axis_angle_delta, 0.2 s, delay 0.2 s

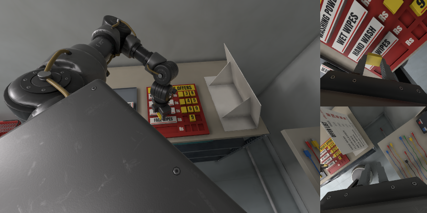R 624 -274 470, 23 19 -96, 47 -88 -6, 20. L 360 293 75, 0 0 -100, -28 -96 0, 39. Base. Head 44 58. Camera 100 48 720, 38 37 -85, 70 -72 0

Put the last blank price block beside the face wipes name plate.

right position: 0.0 0.0 0.0
left position: 7.4 -7.4 -0.3; rotation: -0.02 -0.01 -1.00 17.2; gripper: 3.1
base: 0.0 0.0 0.0
head: -0.1 0.0
